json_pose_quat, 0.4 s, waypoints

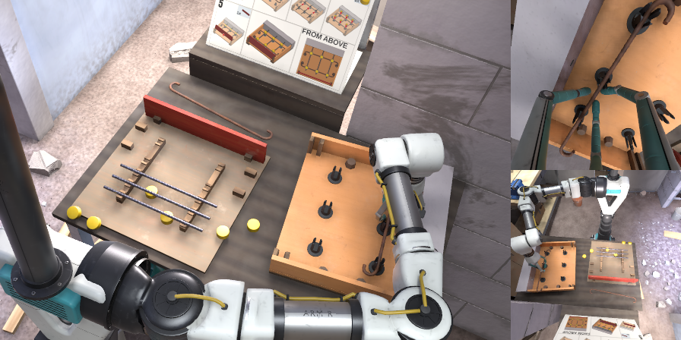R 581 -510 64, 13 1 -99, -8 100 0, 22, tips 0 -17 200, 15 9 200, -15 9 200. Base. Camera -237 -400 1243, 55 16 -82, 37 -93 6
{"arm": {"position": [0.581, -0.510, 0.064], "rotation": [0.066, -0.038, 0.997, 0.002], "gripper": 0.022, "thumb": [0.000, -0.017, 0.200], "index": [0.015, 0.009, 0.200], "middle": [-0.015, 0.009, 0.200]}, "base": [0.000, 0.000, 0.000]}

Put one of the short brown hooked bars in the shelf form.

{"arm": {"position": [0.577, -0.512, 0.089], "gripper": 0.025, "thumb": [0.000, -0.018, 0.200], "middle": [-0.017, 0.010, 0.200]}}
